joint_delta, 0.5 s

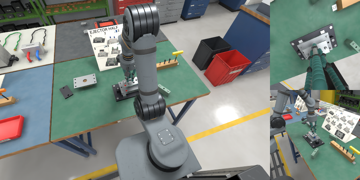R joints -6 7 20 123 -12 40 -29, 533 9 103, 6 -2 -100, 34 -94 4, 21. Torso joints 775. Base. Camera 9 146 748, 54 -18 -82, -31 -95 0

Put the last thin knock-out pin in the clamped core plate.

R508496482484491540482500 B500500500
